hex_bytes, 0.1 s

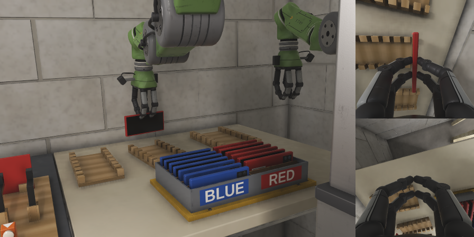R 362 146 1037, 0 100 0, 21 0 -98, 0, tips 18 -9 144, 18 5 145, -18 7 144, -18 -7 144. L -121 186 1036, -5 99 11, -51 -12 85, 4, tips 18 10 146, 18 -10 146, -18 -10 146, -18 10 147. Base. Camera 317, -1 20 98, 100 4 0

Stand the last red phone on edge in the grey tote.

800800800800800800FFF8008387E08007C07CA8007BC7CB8008477CC7D272F78C80280B80DFFF800800800800800800800800800800800800800800800
